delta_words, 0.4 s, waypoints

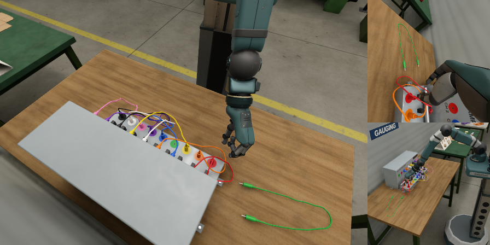R 128 477 225, -29 95 -9, 31 0 -95, 16, tips 15 25 124, 15 69 125, 6 43 74. Camera 1447, -1 83 55, 100 1 0

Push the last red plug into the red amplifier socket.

R left 3 down 18 away 1 cw 2 tipright 1 close 11t500504499i500495499m500501500
